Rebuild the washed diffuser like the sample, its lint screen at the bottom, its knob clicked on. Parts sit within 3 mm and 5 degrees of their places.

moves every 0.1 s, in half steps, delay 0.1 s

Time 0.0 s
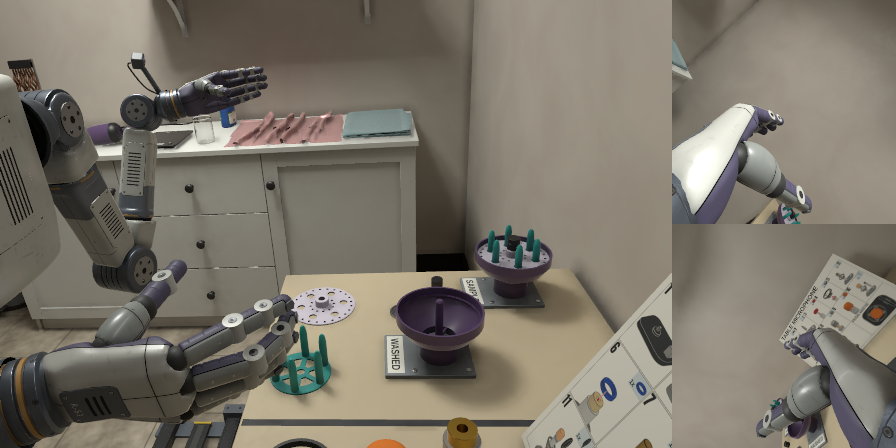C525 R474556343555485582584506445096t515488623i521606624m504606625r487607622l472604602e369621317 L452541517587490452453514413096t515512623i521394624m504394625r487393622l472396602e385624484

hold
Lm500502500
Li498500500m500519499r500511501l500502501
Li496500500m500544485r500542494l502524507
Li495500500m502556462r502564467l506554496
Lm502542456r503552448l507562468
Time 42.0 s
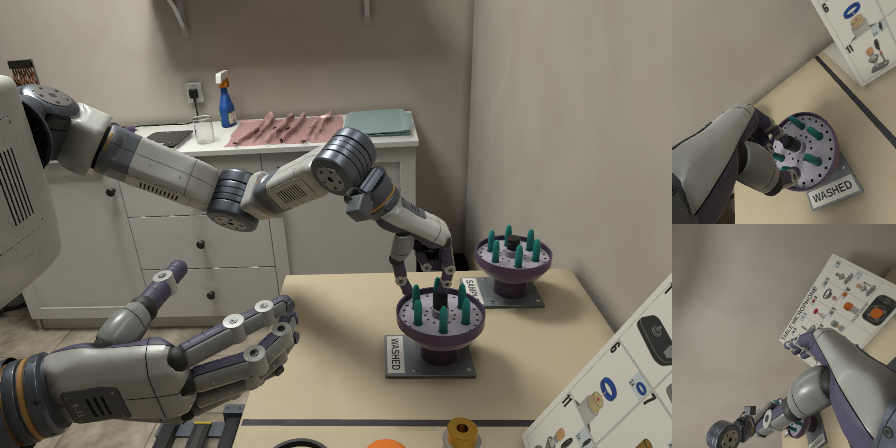C525 R474556343555485582583506445096t515488623i521606624m504606625r487607622l472604602e369621317 L527603415501600500400501505021t515478624i516427627m506456574r490460566l479461559e451587473

L527496499i499502498
L531506499
L525514498
L512516499
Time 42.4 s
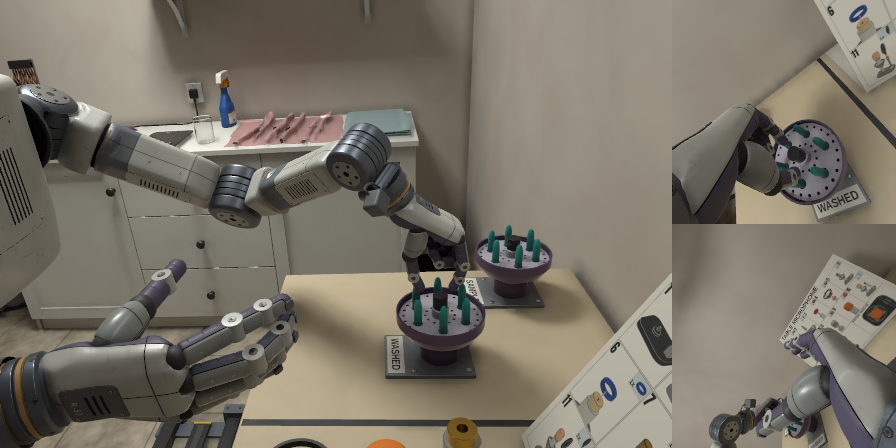C525 R474556343555485582583506445096t515488623i521606624m504606625r487607622l472604602e369621317 L533603415500600500400500505020t515478624i515429625m506456574r490460566l479461559e453584471

L503518499
L500520500
L500518500
L500514500
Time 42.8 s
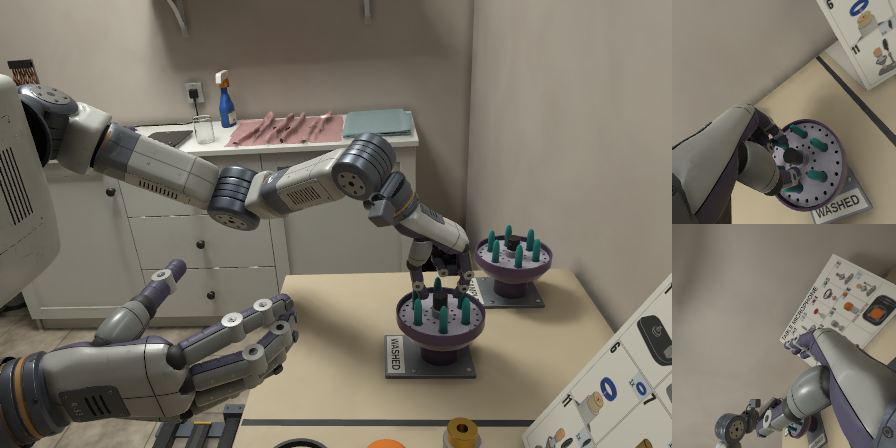C525 R474556343555485582584506445096t515488623i521606624m504606625r487607622l472604602e369621317 L533607415500600500400500505020t515478624i515429625m506456574r490460566l479461559e452586471

hold
hold
hold
Lt500495500i500505500
hold
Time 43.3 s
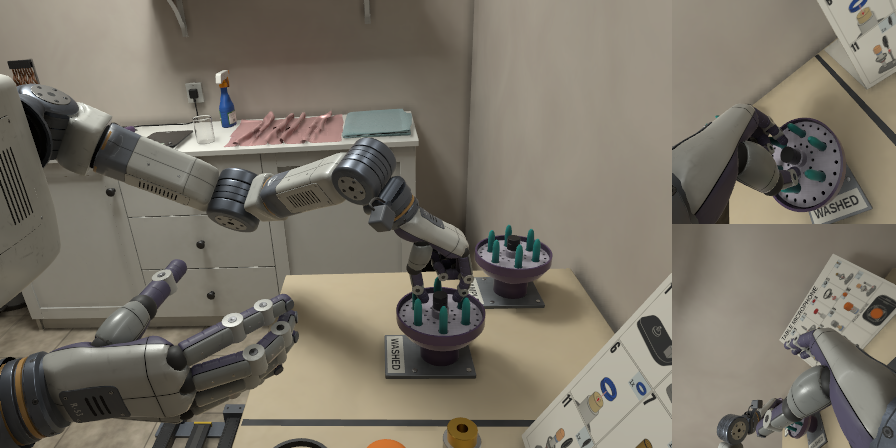C525 R474556343555485582584506445096t515488623i521606624m504606625r487607622l472604602e369621317 L533607415500600500400500505019t515477624i515430625m506456574r490460566l479461559e452586471

hold
Lt500496500i500505500
Lt500496500i500505500
Lt500496500i500505500
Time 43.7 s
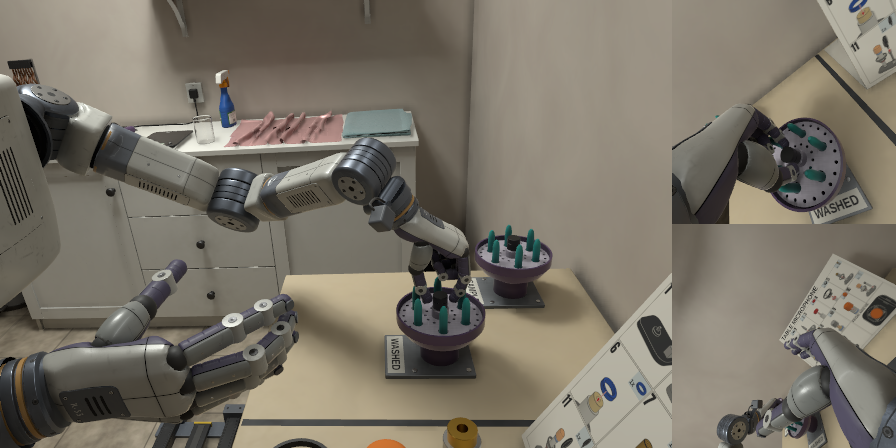C525 R474556343555485582584506445096t515488623i521606624m504606625r487607622l472604602e369621317 L533607415500600500400500505011t515471624i516436626m506456574r490460566l479461559e452586471

Lt500501500i500505500
Lt500497499i500504499
Lt500492498i501508497m500500497r500500498l500500498
Lt501487496i502510496r500500497l501500497
L500500500t501488497m500500497
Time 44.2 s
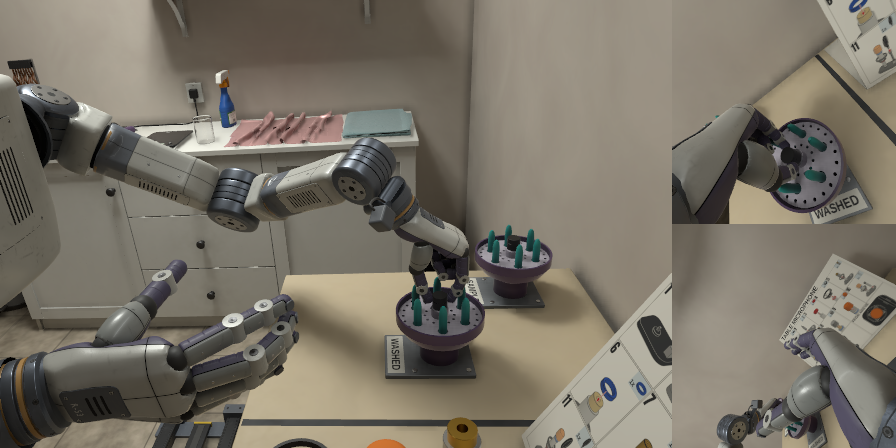C525 R474556343555485582584506445096t515488623i521606624m504606625r487607622l472604602e369621317 L533608415500600500400500505009t515471624i516438625m506456572r490460564l479461558e452586471

L500496500t501488497i501510497m500500497r500500497l501499497
L500494500i501511497m500500497r500500497
L500492500m500500497l500500498
Lm500500497r500500497l500500498
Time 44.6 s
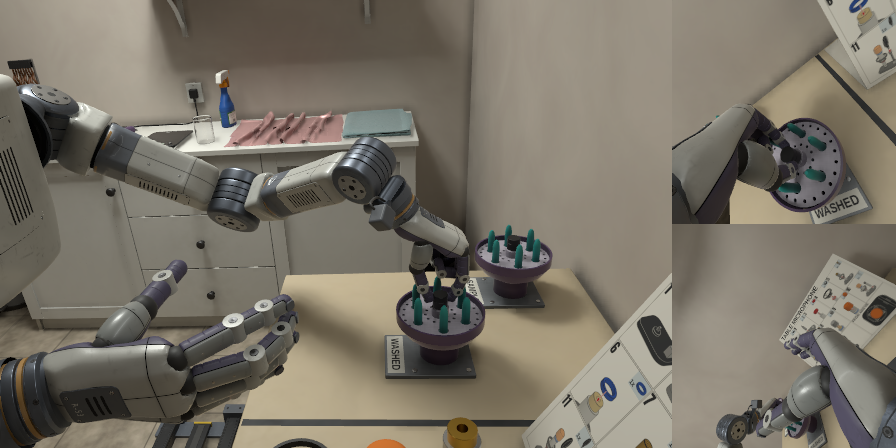C525 R474556343555485582584506445096t515488623i521606624m504606625r487607622l472604602e369621317 L533607415500600500400500505008t515470624i515438625m507456569r490460561l479460555e452586471

L500496500
Lm500500497r500499497l500499498
hold
Lm500500497l500499498
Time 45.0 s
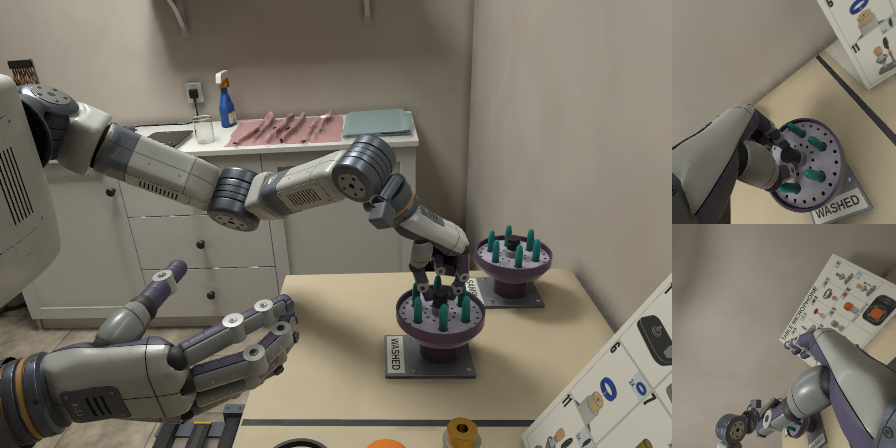C525 R474556343555485582584506445096t515488623i521606624m504606625r487607622l472604602e369621317 L533607415500600500400500505008t515470624i515438625m507456565r490459558l479460552e452586471

L500500500r499499499
L500504500
L500506500
L500506500m500499499r500499499l500499499
hold
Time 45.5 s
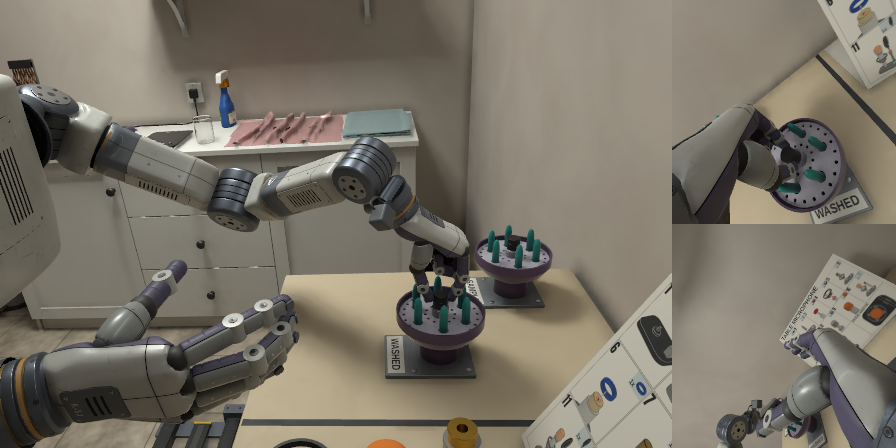C525 R474556343555485582584506445096t515488623i521606624m504606625r487607622l472604602e369621317 L533607415500600500400500505008t515470624i515438625m507456564r490458557l478459551e452586471

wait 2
Lt500492498i501508498r500499500
Lt500497499i500503499r500499500
Lt500501500i500499500r500501500
Lt500503500i500497500r500501500
Lt501505500i500495500
Lt501512500i500487500m500502504r500501504l501502502
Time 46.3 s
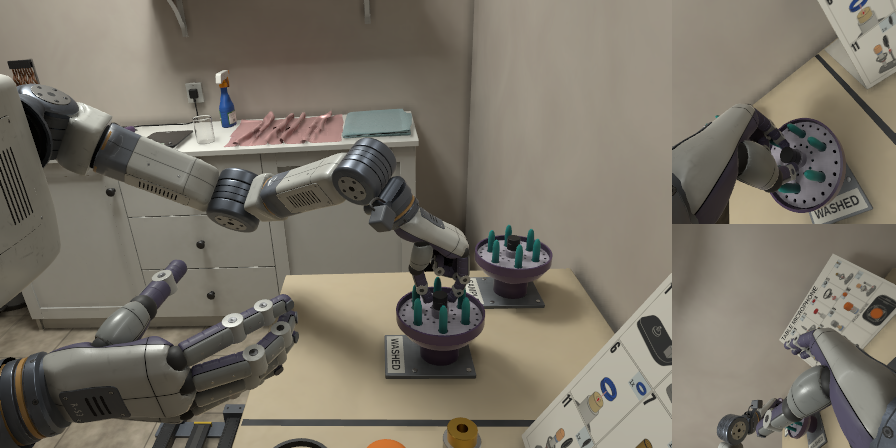C525 R474556343555485582584506445096t515488623i521606624m504606625r487607622l472604602e369621317 L533608415500600500400500505012t515473624i515436625m507455563r490458556l478458550e452586471

Lt500509500i500490500m500501503l501502505
Lt500505500m500501508r500501507l500501504
Lm500501507r500501505l500501506
Lm499500506r500501504
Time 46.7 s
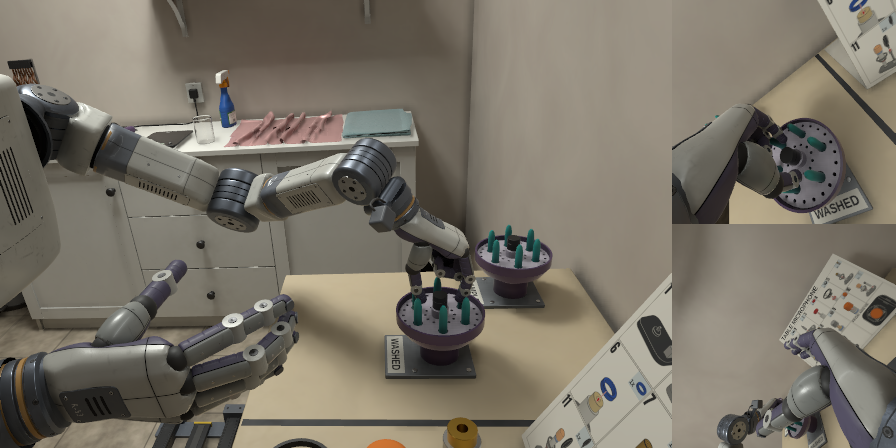C525 R474556343555485582584506445096t515488623i521606624m504606625r487607622l472604602e369621317 L533608415500600500400500505026t515482624i515425625m507456569r490459562l478460555e452586471

L500496500m499500504r500500502l501501504
L500478500r500500502
L498456499498498499500
L495442502487496499500
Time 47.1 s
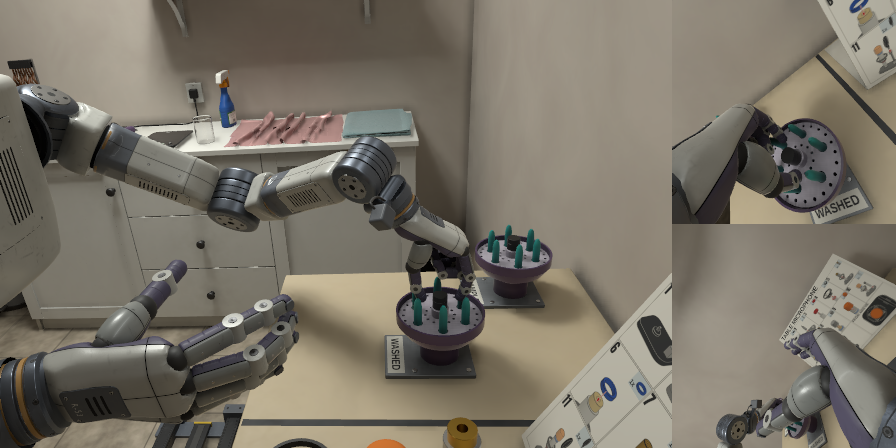C525 R474556343555485582584506445096t515488623i521606624m504606625r487607622l472604602e369621317 L533605415500600500400500505026t515481624i515425625m506457574r490460565l479461559e452584470

L488436507476492500500
L476440513470490499500
L464444516470488499500
L449452520470490499500e478524538
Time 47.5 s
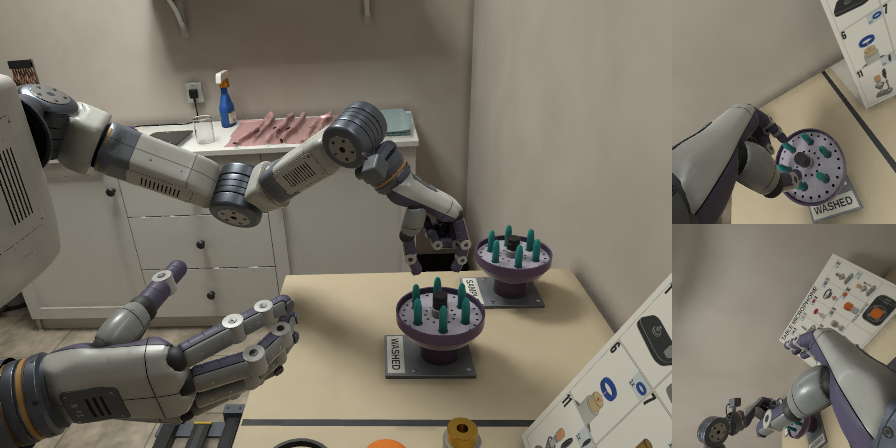C525 R474556343555485582584506445096t515488623i521606624m504606625r487607622l472604602e369621317 L530592416502599483400501499026t515481624i515425625m506457574r490460566l479461559e451586475

L438460524470490499500e469530543
L426468527469490501500e460540543
L421474527471490500500
L430484522478492501500
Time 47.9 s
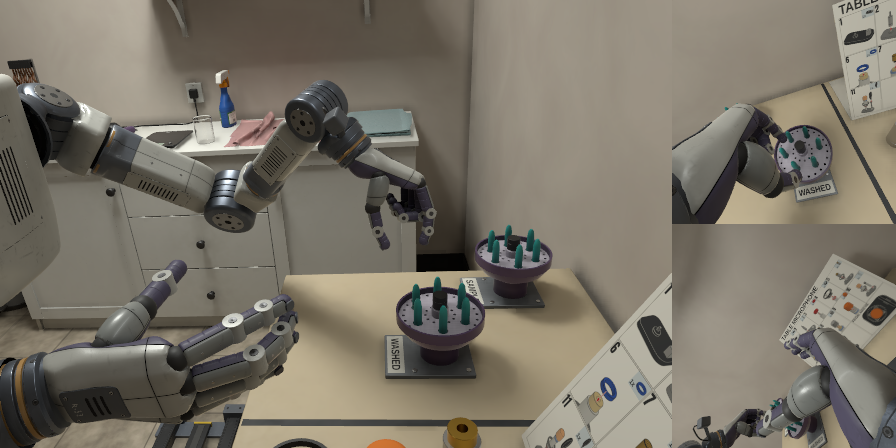C525 R474556343555485582584506445096t515488623i521606624m504606625r487607622l472604602e368621317 L516583420505592462400501491026t515481624i515425625m506457574r490460566l479461559e443594483

L446492517484496501500
L472498509493498501500
hold
L500500500
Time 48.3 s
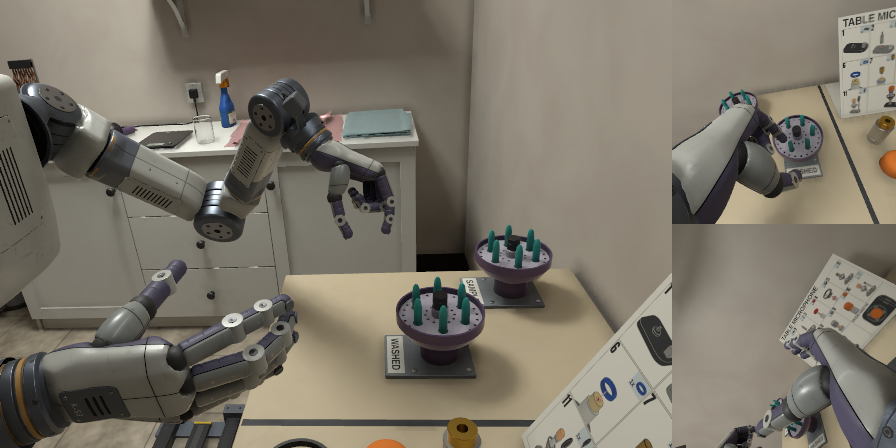C525 R474556343555485582584506445096t515488623i521606624m504606625r487607622l472604602e369621317 L507581423506588454401500487026t515481624i515425625m506457574r490460566l479461559e439597486

hold
hold
hold
hold
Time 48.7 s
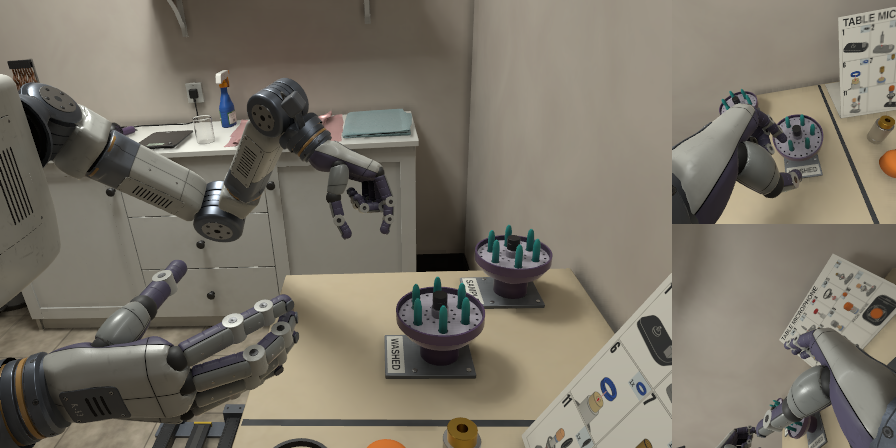C525 R474556343555485582584506445096t515488623i521606624m504606625r487607622l472604602e369621317 L507581423506589454401500487026t515481624i515425625m506457574r490460566l479461559e439597486

hold
hold
hold
hold
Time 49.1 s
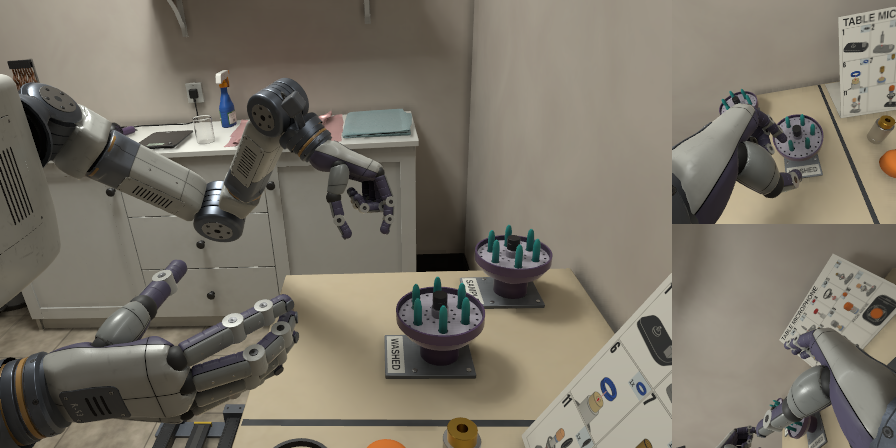C525 R474556343555485582584506445096t515488623i521606624m504606625r487607622l472604602e369621317 L507581423506589454401500487026t515481624i515425625m506457574r490460566l479461559e439597486

done
